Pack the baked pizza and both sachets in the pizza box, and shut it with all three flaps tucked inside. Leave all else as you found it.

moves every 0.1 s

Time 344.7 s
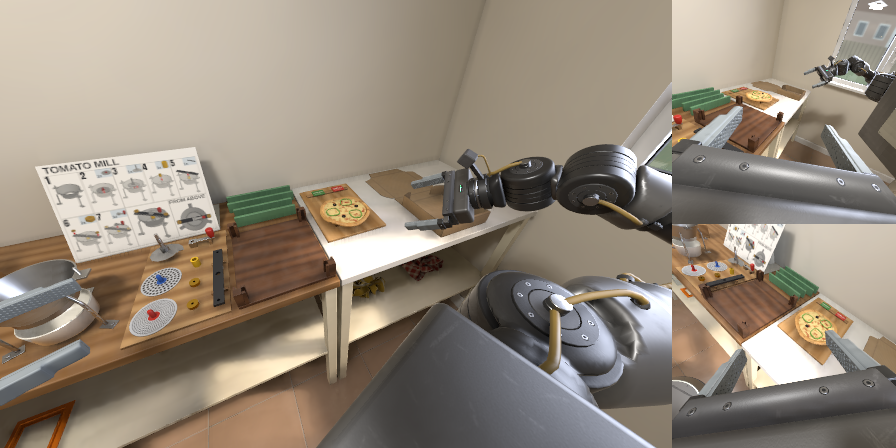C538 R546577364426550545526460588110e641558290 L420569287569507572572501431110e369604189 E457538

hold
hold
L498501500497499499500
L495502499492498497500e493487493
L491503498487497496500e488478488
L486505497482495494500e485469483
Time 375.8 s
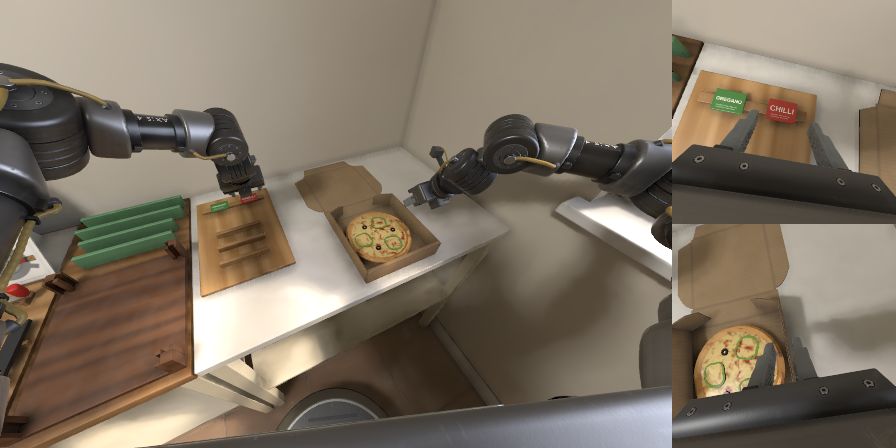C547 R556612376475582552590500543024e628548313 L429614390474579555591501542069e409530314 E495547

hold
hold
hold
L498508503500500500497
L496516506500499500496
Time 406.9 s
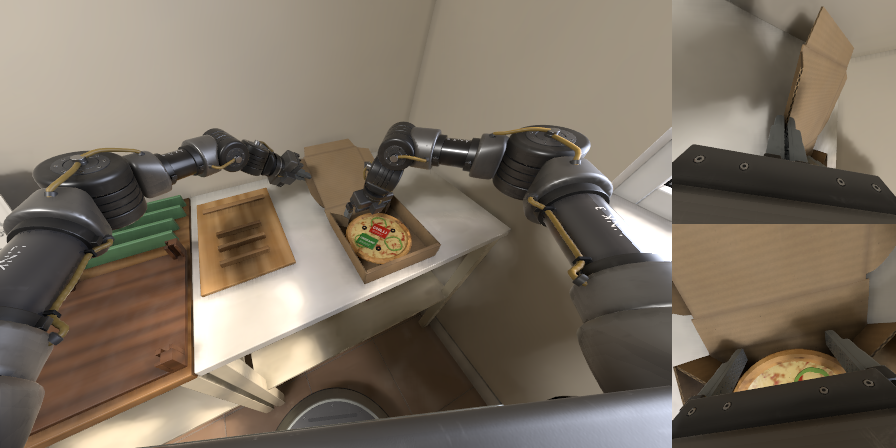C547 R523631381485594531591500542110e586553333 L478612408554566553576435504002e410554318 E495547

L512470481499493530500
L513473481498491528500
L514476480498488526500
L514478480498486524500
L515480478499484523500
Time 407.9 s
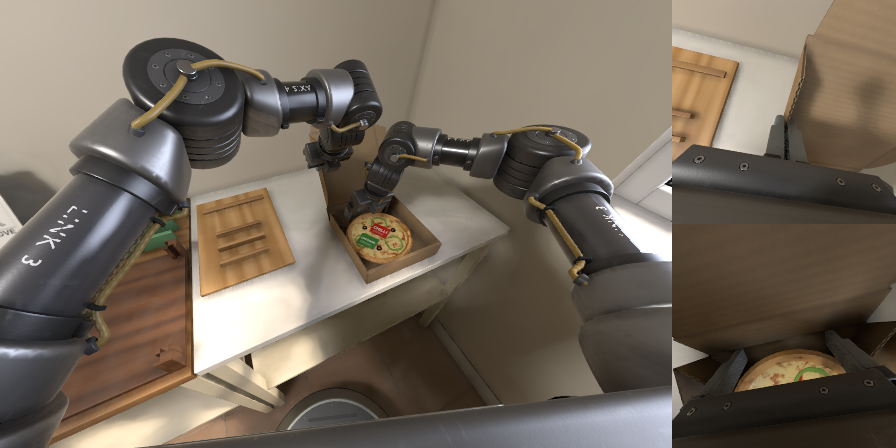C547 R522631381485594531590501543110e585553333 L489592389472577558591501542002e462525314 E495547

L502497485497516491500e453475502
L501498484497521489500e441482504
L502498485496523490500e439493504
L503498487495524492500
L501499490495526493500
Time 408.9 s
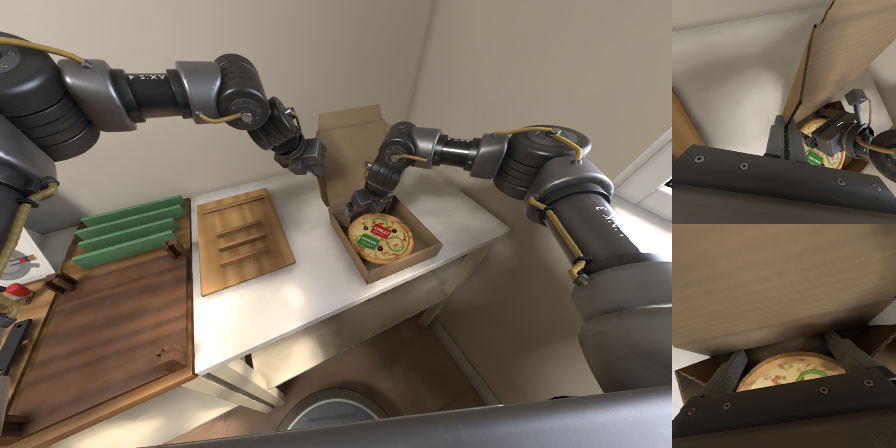C547 R523631382485594531591500542109e586553333 L489591381537580547592476470002e414524314 E495547

R499489501 L499500500499513499500
R499474501 L501500499
R501457499501501500500e501470498 L502500496504501503500
R506448494501501500496e508458494 L503499492509500505500
R518449488e518452489 L504498488513500507500
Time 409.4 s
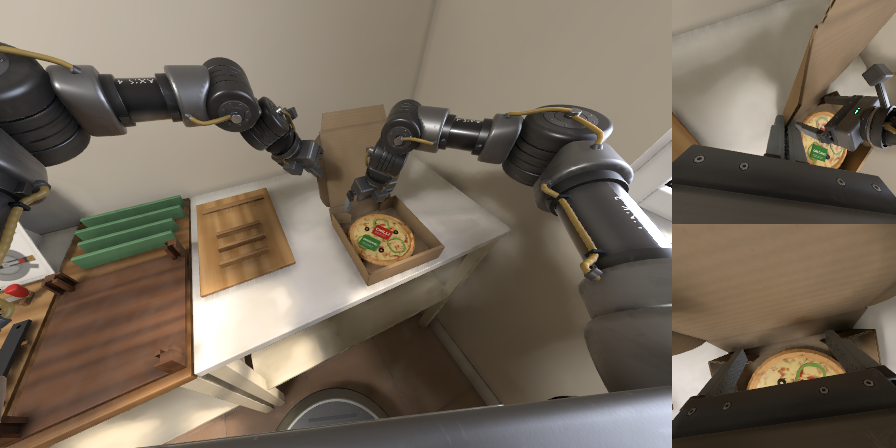C547 R523618381486594532591500542110e587543332 L490591379541579546588478458002e411525313 E495547

R531454485500500500496e530458484 L504498486514500507500
R542461483499500500496e539463479 L506499485515500508500
R547466484498501500500e541468476 L508500484514500508500
R548466485495504502496e538466473 L509500483514500508500
R545466486491509505500e535473473 L508501482514500508500
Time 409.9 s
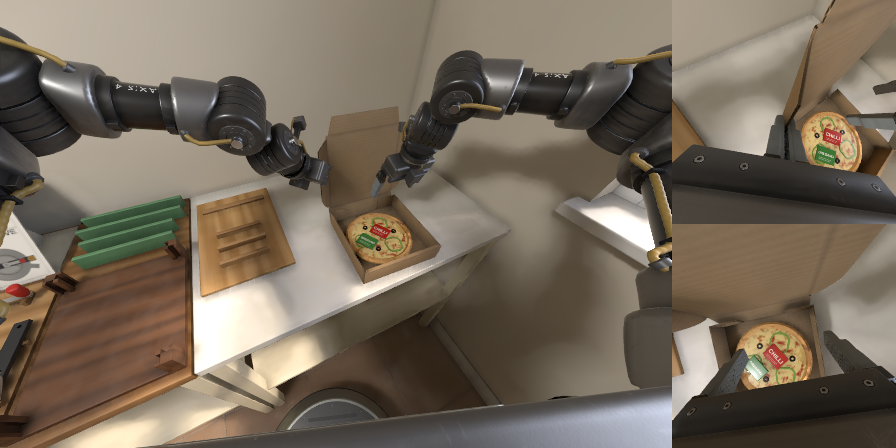C547 R542598374485594530592501540106e604525322 L493590372533570564590498456002e414521312 E495547

R539465489485514509500e525476477 L507502482514500508500
R532467492481518512500e515479482 L508503482514500508500
R524469497479520513496e504478487 L508504483513500507500
R518472498478520513500e497483493 L508504484512500507500
R513474500478520513496e491486498 L505502489507500505500
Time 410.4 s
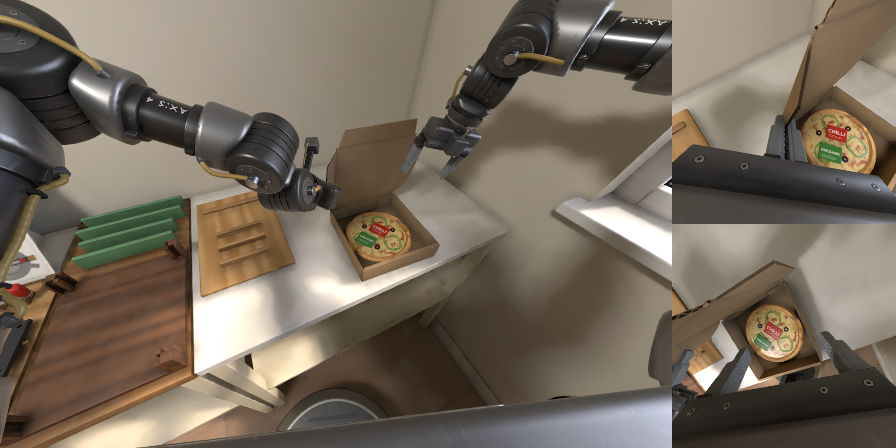C547 R557583370473596507596526508098e611515314 L497591364526556578589518458002e426517313 E495547

R511475501478520513500e489490501 L502501495503500503500
R510476502479520513496e486490502
R508476502479519513500e484492504
R508476502479519513496e483493505
R509475502479520513500e484494505
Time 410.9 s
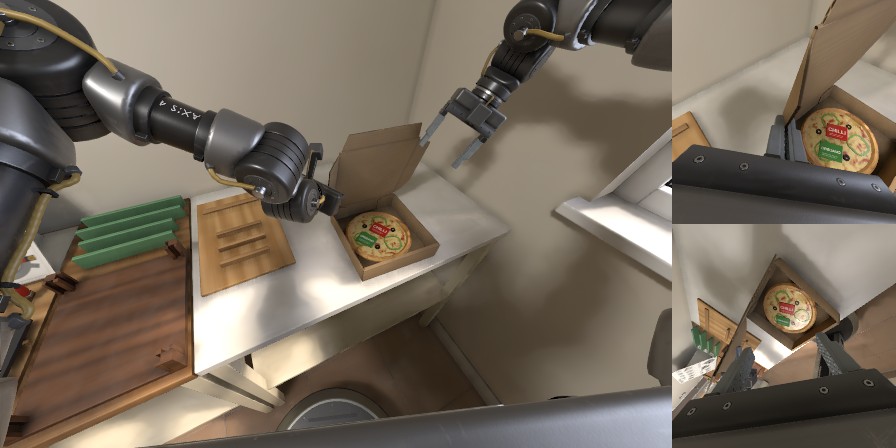C547 R562571371451586486584542464086e605510315 L498592362525555580588520458002e429517313 E495547

R509475503479520513496e485496505
R509475503479520513500e491500504
R507474505479520513496e500504502
R504475506479519513500e509508501
R493477510480518512496e508512504
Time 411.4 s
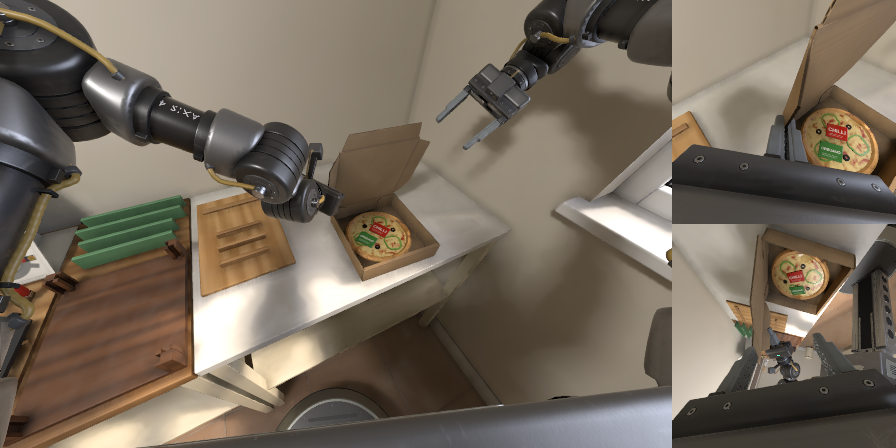C547 R566558374429567479556537426078e602510316 L497592362525555580588520458002e429517313 E495547

R482480514482516511500e503515507 L500500501501499502500
R472487517488511507496e496514509
R470494516495505504500e491511509
R478498510499501501496
L499500500
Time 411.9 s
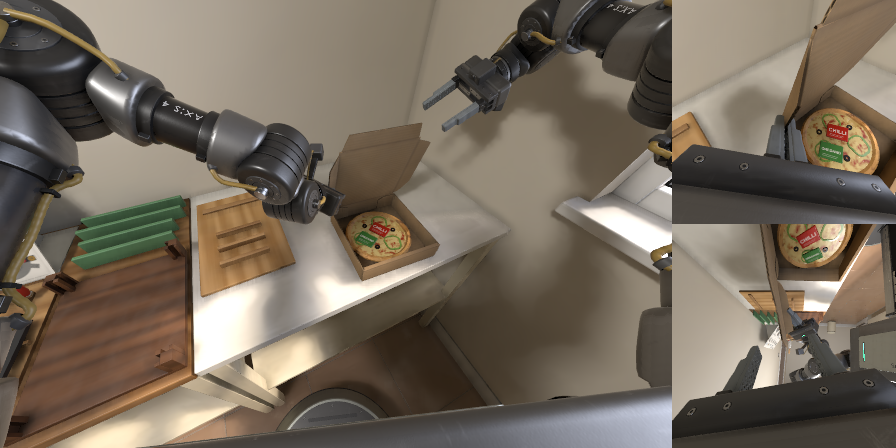C547 R555553380419555480540527413066e600516320 L498592363525554580589521459002e430517313 E495547

R499499500500501500496
hold
R501500499500500500496
hold
R499500500500500500496
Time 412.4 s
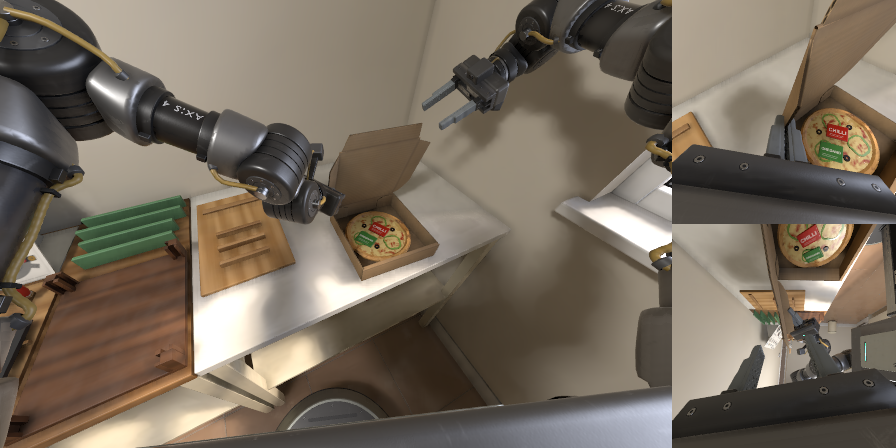C547 R555553380419555480540527413058e600516320 L497591363524554580589521459002e430517313 E495547

hold
R500500500500500500496
hold
R500500500500500500496
R500500500
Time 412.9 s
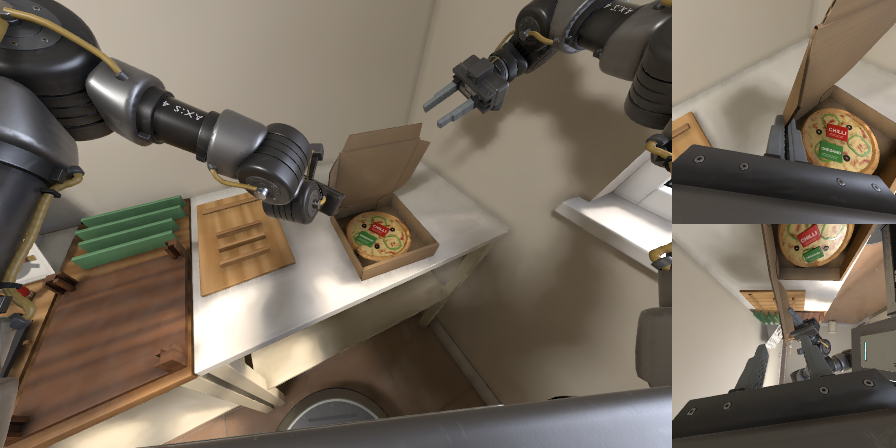C547 R555552380419555480540527412046e600516320 L497592363525554580589521459002e430517313 E495547

R500500500500500500496
hold
R500500500500500500496
R494504499500502500500
R486510496499504500496
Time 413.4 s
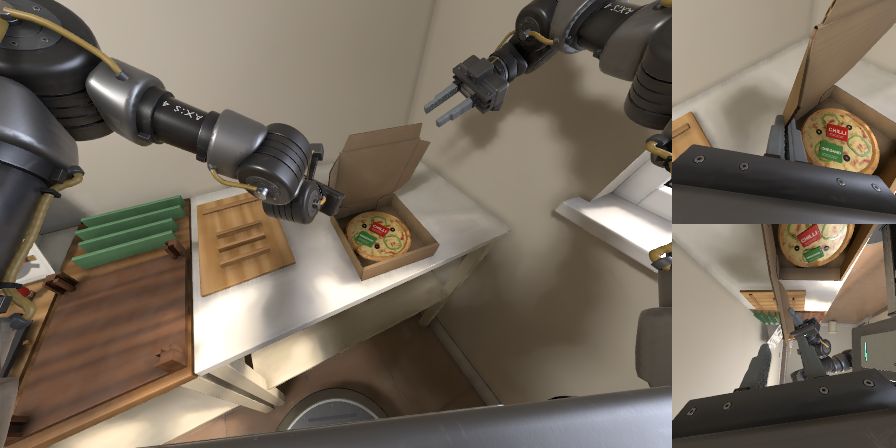C547 R554553380419555481539527412038e600516320 L497592363525554580589521459002e430517313 E495547

R480515494499504500500
R478516494499503500496e517519500
R483511496e514516500
R491505498500500500496
R498501499
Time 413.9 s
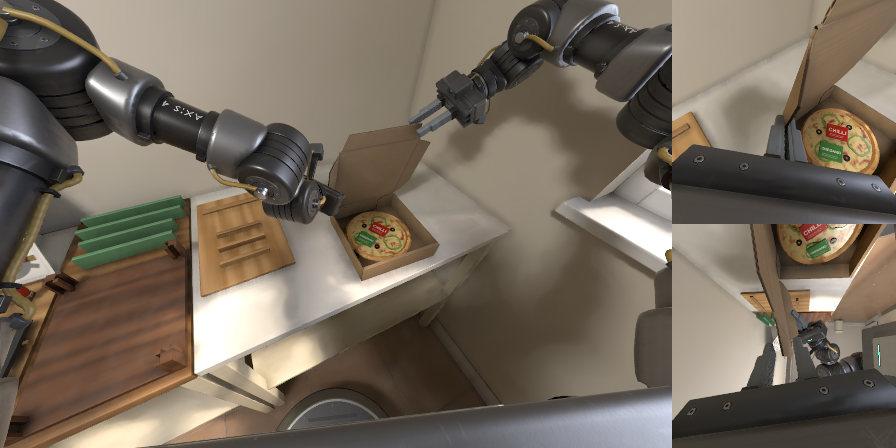C547 R546559378418555484536526410026e606523320 L497591363525554580589521459002e430517313 E495547

R499500500500500500496
hold
R500500500500500500496
hold
R500499500500500500496
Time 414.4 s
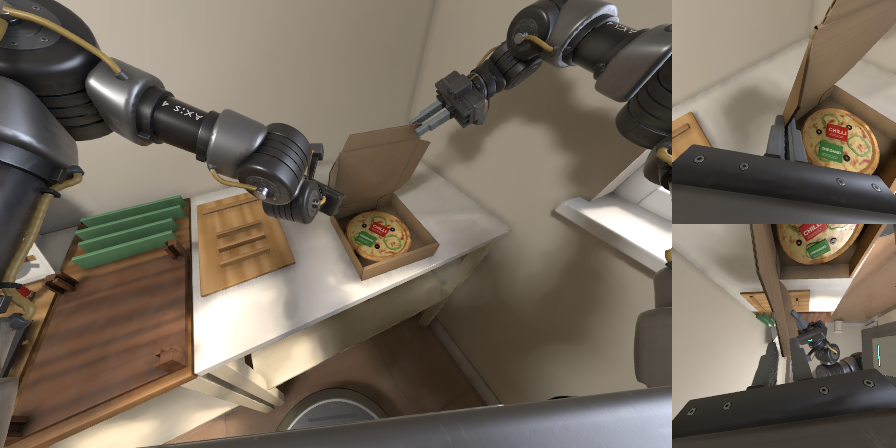C547 R546559378418555484536526410018e606523321 L497591363525554580589521459002e430517313 E495547

hold
R500500500500500500496
hold
R500500500500500500497
hold
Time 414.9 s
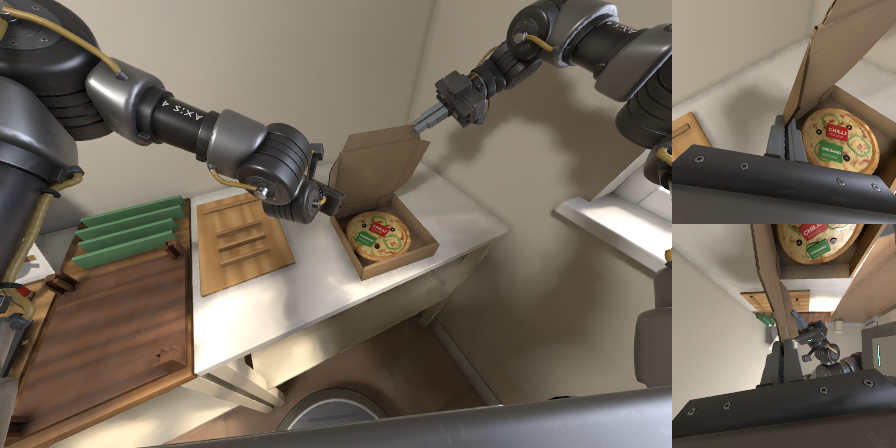C547 R546559378418555484536526410003e606523321 L497591363525554580589521459002e430517313 E495547

R500500499500500500497
R500502497507500503500
R501503495518500507500e548532483
R504504493527500511500
R506505493532500513500
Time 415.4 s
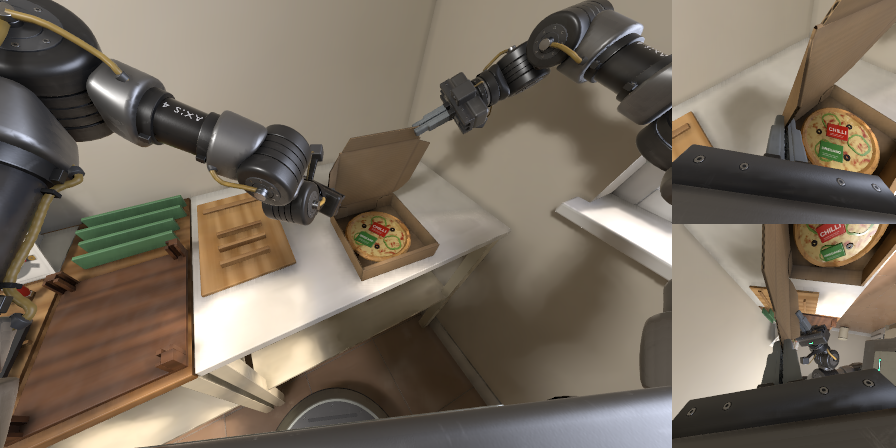C547 R546559377414551494533546417002e621533315 L497592363525554580588521458002e430517314 E495547

R505505493534500513505
R502506494534500513500
R500506494534500512500
R500507494535500513500
R501508495535500513500
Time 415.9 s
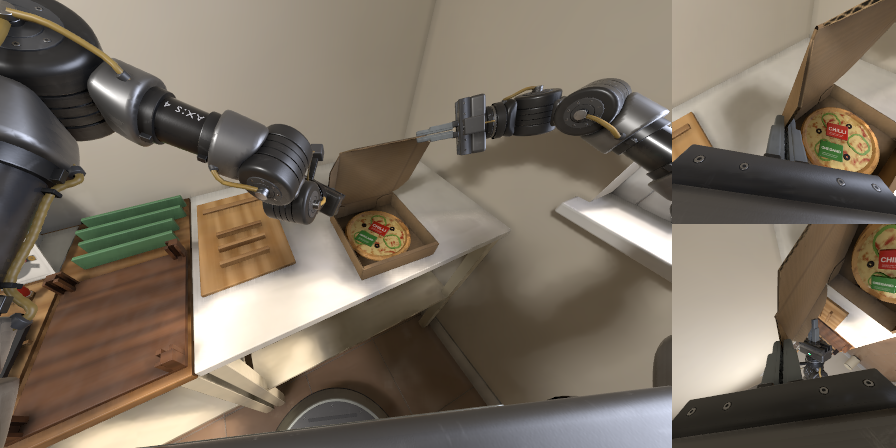C547 R547562374405528517517587455002e640554301 L497592363524554581589522459002e430517314 E495547

R502509496535500513500
R501509498534500512500
R499509499535500512500e503528491
R499509500535500513500e498527497
R499509501535500513500
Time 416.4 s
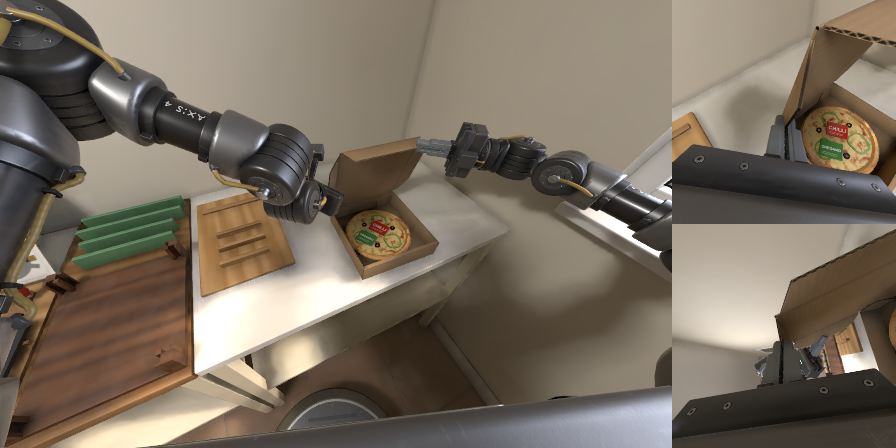C547 R548566373403494523496600509002e643569295 L497592363524554580589522459002e430517313 E495547

R499510502535500513500
R498509503534501513500 L500500500500500500500
R498508504534501513500 L499500500
R497507505534501513500
R497506506535501513500 L499499500501501499500
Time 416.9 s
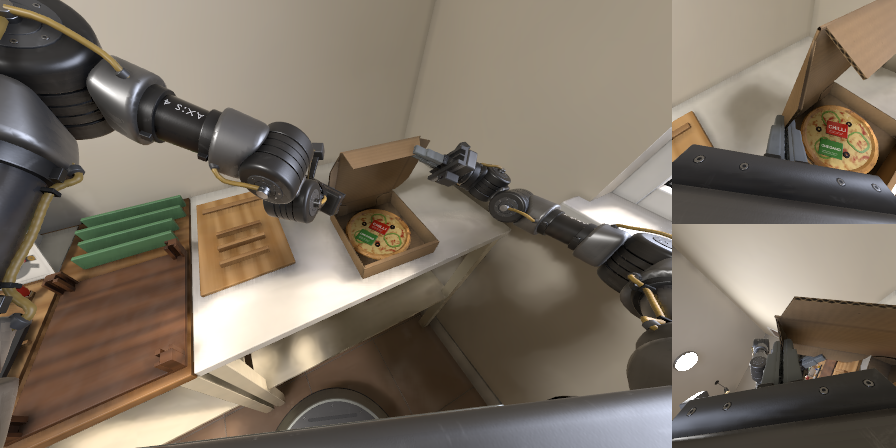C547 R547570374408462509475576560002e633585301 L497591363524555580589522459002e430516313 E495547

R497505507534501513500
R498503504527502511522
R500500498514502506500
R503495492503502502540
R505493488496501499530 L502498498
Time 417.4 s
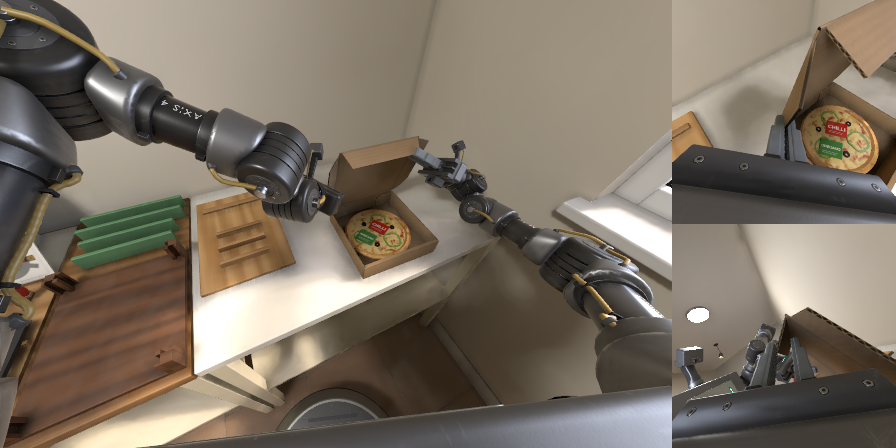C547 R547571375414449494467546582028e621595307 L497592363524555580588521458002e430517313 E495547

R511494492495500498500
R522496502496500498500
R529499510501503494500
R528501512505508487500
R522500509510512480500
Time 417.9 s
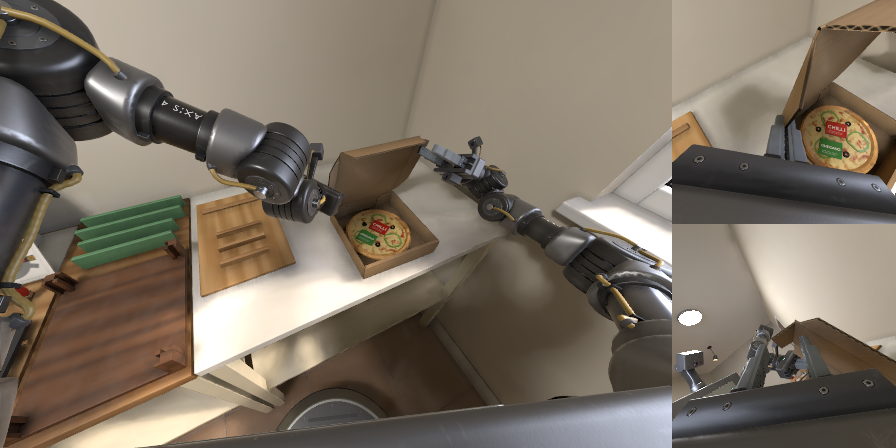C547 R557570376410457499475551583044e629589304 L497592362525555580588521458002e429517313 E495547

R514500505512515475500
R509501504512516473500
R508502504512517473500
R509502504512516473500
R511502504512516472500
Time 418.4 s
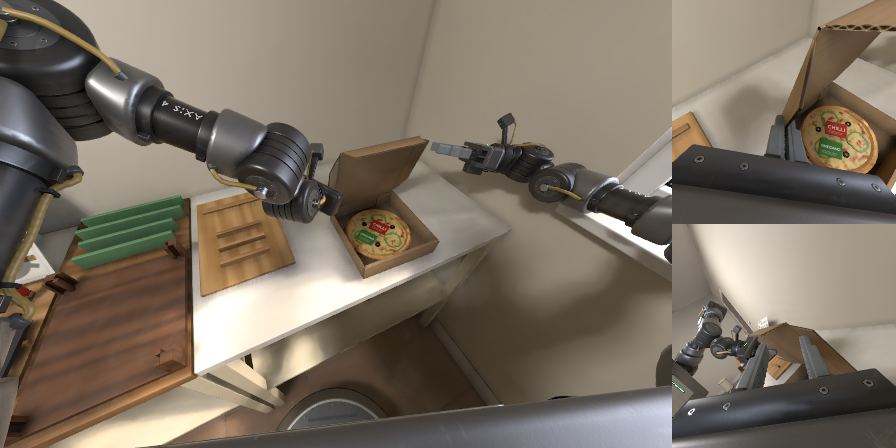C547 R562570379402495520517534593044e643561296 L497592363525555580588521458002e429517313 E495547

R511502504512516472500
R511502504513516471500
R510502505512513471500
R508503507511508470500
R504506508509502469500e491466507
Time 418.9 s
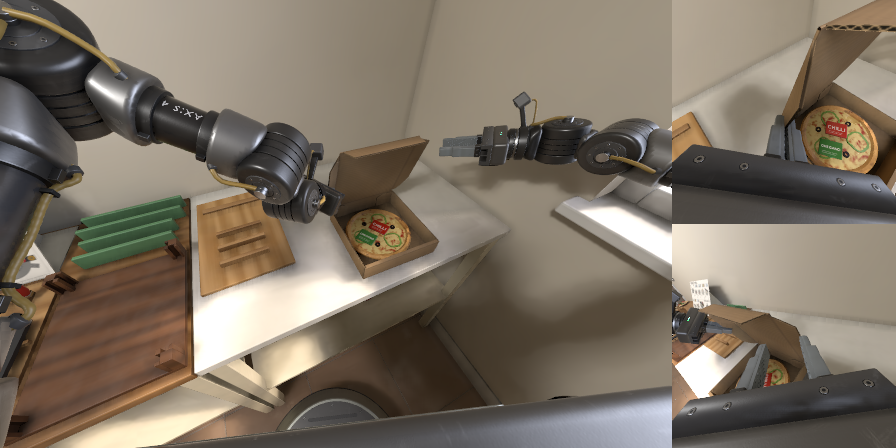C547 R567571381416532544546499589044e648545289 L497591363525554580588521458002e429517314 E495547

R500509509506496469500e482463518
R496510510502490470500
R493512510499486472500
R492512509497483473500
R492512509496483475500
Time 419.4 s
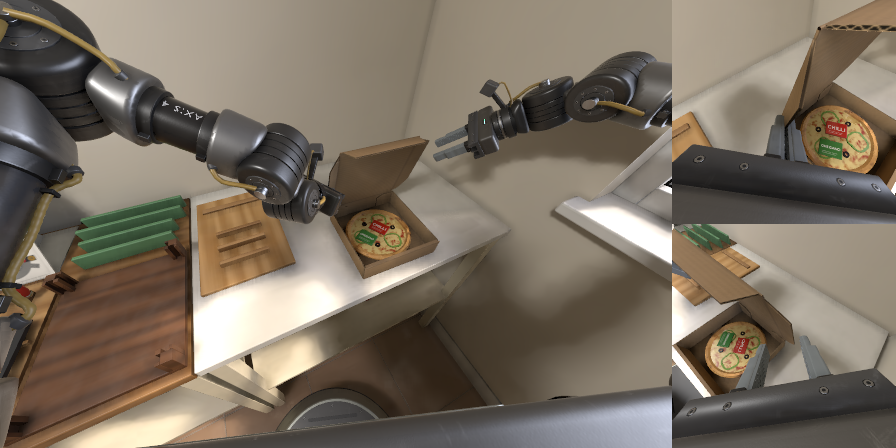C547 R566577386433567534523476594044e635528301 L497592363525555580588521458002e429517313 E495547

R494508507496486481500
R496505504498492489500
hold
hold
hold
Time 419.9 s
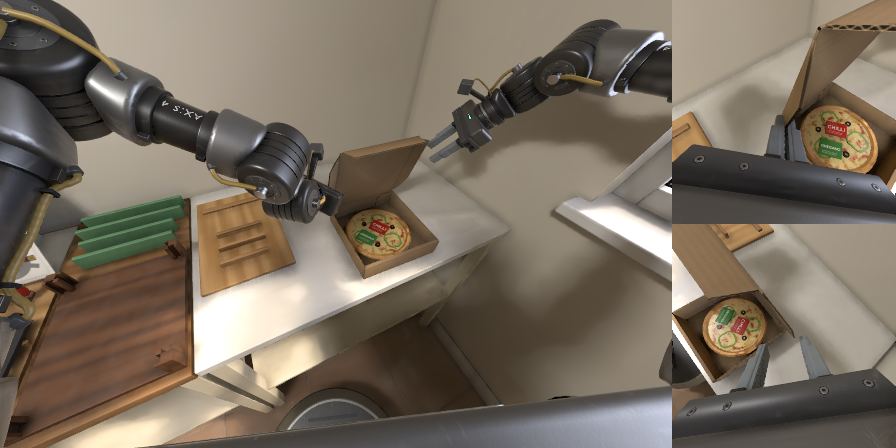C547 R564579388443579523506476597044e623520308 L497592363525554580588521458002e429517313 E495547

hold
R493505503501500501495
R488510507502499501500
R485515508502498501500
R485515507501498501495
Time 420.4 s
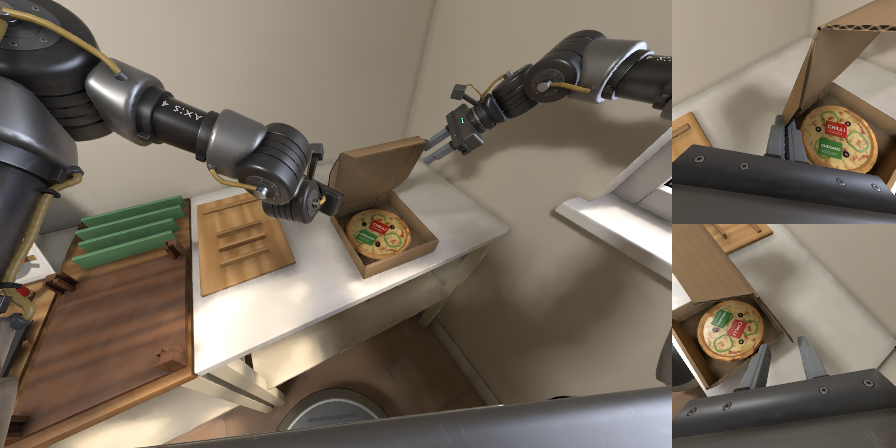C547 R561582390442578524506474596039e622522310 L497592363525555580588521458002e429517314 E495547

R486517505
R488515503501500501495
R493510500
R497504497500500500495
hold
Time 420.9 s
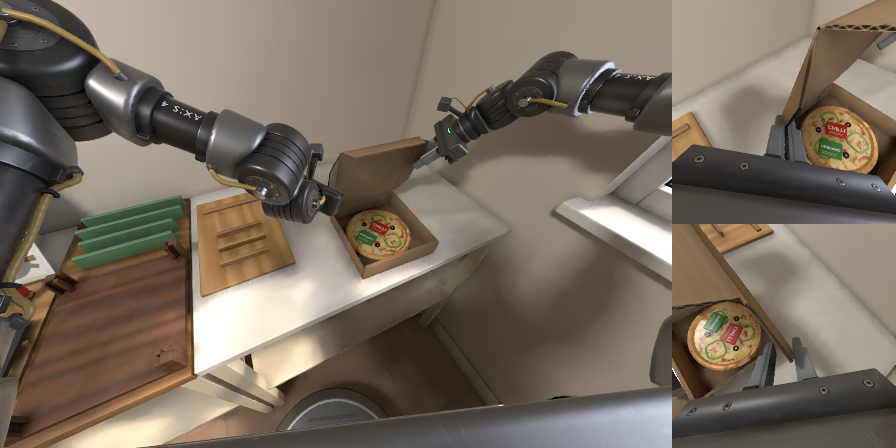C547 R556588391441577524505474596024e621526313 L497592363525554580588521458002e429517313 E495547

R499500497500500500495
hold
R500500499500500500495 L500500500500500500510
R500500499 L500499500500500500508
R500500499500500500496
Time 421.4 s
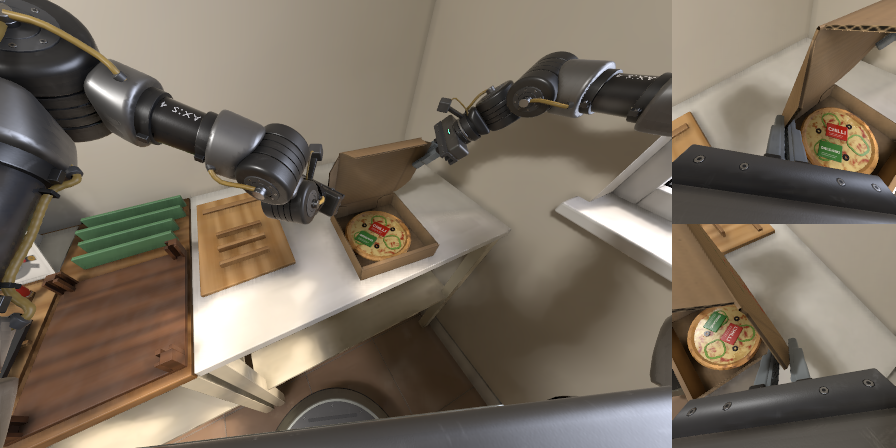C547 R556588390441577524505474596014e621526313 L497592363525554580588521458005e429517314 E495547

hold
R500500499501502500497 L500500499
R501502495503509504500 L501502496503500502500
R502505491505516508497 L503503491507501504507
R503506487506522511500 L506504488509502505500
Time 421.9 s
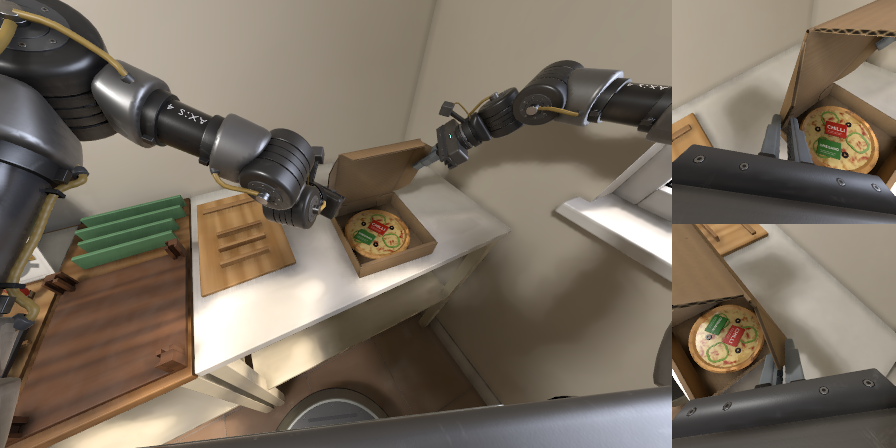C547 R557590388440574531515472595005e628529309 L498592361524552582588524459010e433517313 E495547

R504505487506525512500 L508504488508504506512
R501505488504526513497 L506506490506506506500
R498506490502526513500 L504507492504507506500
R496505492500526514500e512513489 L506509491502510507500
R496505493499526515500 L509510491501514509500e484506503
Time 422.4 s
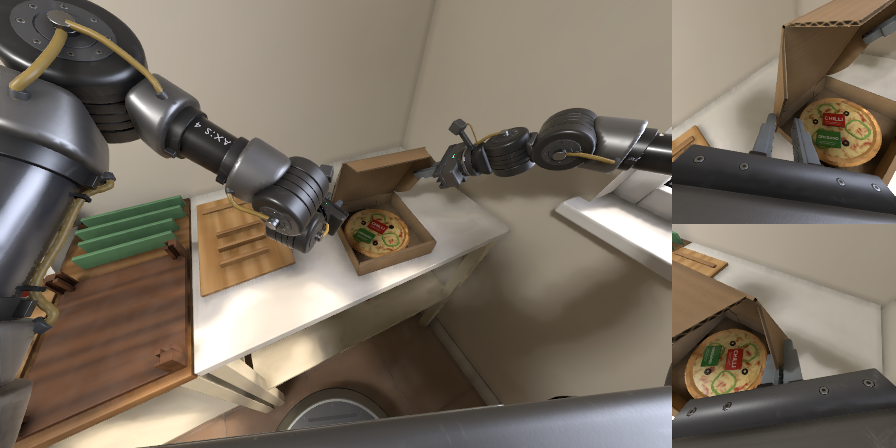C547 R557592383446560559558475578002e640539299 L501595357528546584580537453023e439518314 E495547

R496506493499526515500 L511510491500516510500e476508503
R495506493499526515505 L511510493500516511503
R494507493499525516500 L510509495501515511500
R494507494499524516500 L510507498502514510500
R493507494500523517500 L511507501503513510500
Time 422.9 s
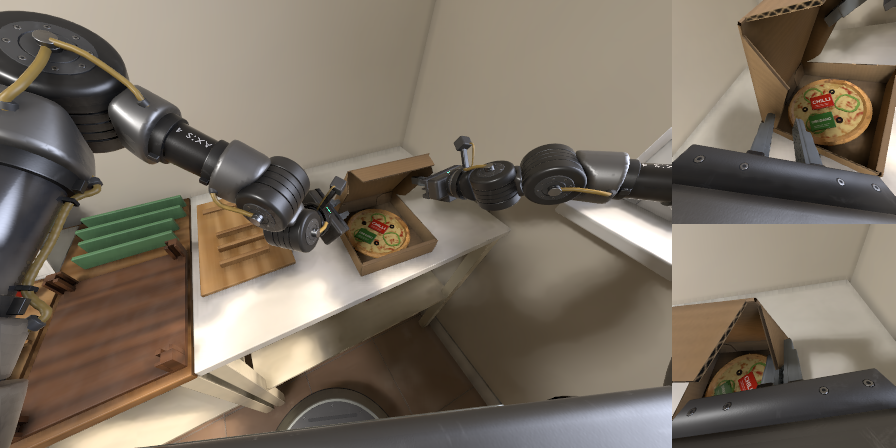C547 R556595379462548579589495545003e640544300 L505599354538551577559551437026e430522316 E495547

R491509495501520518500 L510508502504512510500
R488513500506511516500 L506512504509507510500
R487516504511503513500e502556499 L501516505513502509500e509509503
R492519503515498510500e505571491 L501518504516499508500e531520507
R499520498516498508500e501573487 L501519501517499508500
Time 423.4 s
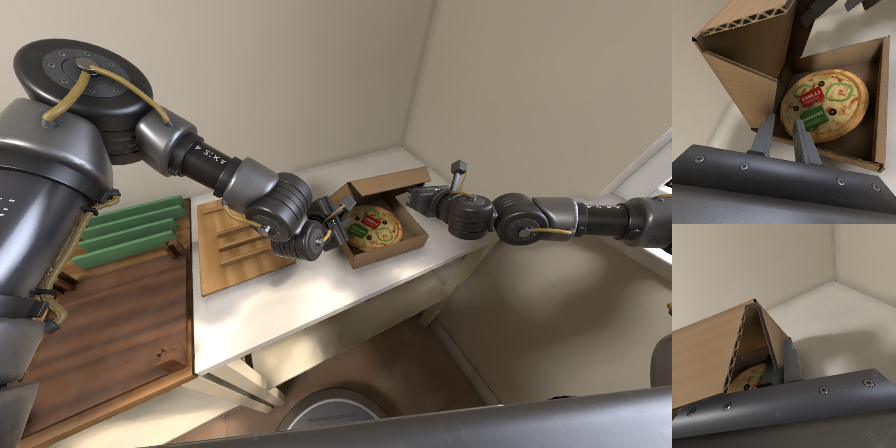C547 R552600379469529591595514528003e638562303 L507605355538546581543568441026e435528318 E495547

R504518493515498506500e498561486 L504518496516499507500
R505516490514498505500e497547488 L505515493514500506500e521559509
R504513491512498504500e497532491 L505512490511501504500e493590509
R502508494 L492505489e454608502
L478499489503500500507e435599491
